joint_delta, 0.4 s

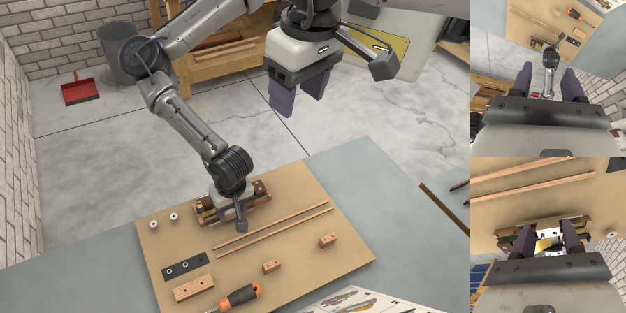R joints 63 33 -97 105 62 -76 21, 430 -120 78, -1 -1 -100, 82 -57 0, 48. L joints 118 17 -95 101 117 -89 -29, 439 -1 502, 0 0 -100, 93 -36 0, 52. Torso joints 463. Base. Camera 807 115 808, -56 -33 -76, -52 86 0

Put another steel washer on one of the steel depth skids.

R515493529445535493491493 B500500500
